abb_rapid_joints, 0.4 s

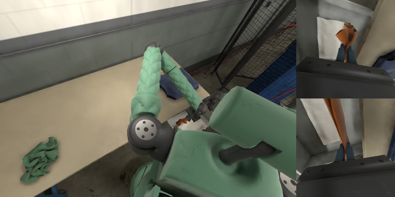R joints 82 43 -110 115 69 -60 -65, 665 -119 850, 10 14 -98, 61 78 17, 7. L joints 92 18 -125 124 -112 71 73, 515 -8 850, 10 14 -98, 61 78 17, 9. Torso joints 764. Base. Camera -97 210 1828, 56 13 -82, 34 -94 9
T_ROB_R: MoveAbsJ [82.3,43.2,-110.1,114.7,68.8,-60.4,-64.5], vmax, fine, tool0;
T_ROB_R: g_MoveTo 7.4;
T_ROB_L: MoveAbsJ [92.1,18.3,-124.5,123.6,-112.2,70.9,73.1], vmax, fine, tool0;
T_ROB_L: g_MoveTo 8.6;
Set_torso [763.7];
Set_base [0.0,0.0,0.0];

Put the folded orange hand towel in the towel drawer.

T_ROB_R: MoveAbsJ [79.8,41.8,-110.8,112.1,66.4,-58.5,-64.5], vmax, fine, tool0;
T_ROB_R: g_MoveTo 6.3;
T_ROB_L: MoveAbsJ [89.9,18.1,-126.6,121.3,-115.1,69.1,73.3], vmax, fine, tool0;
T_ROB_L: g_MoveTo 5.5;
Set_torso [765.7];
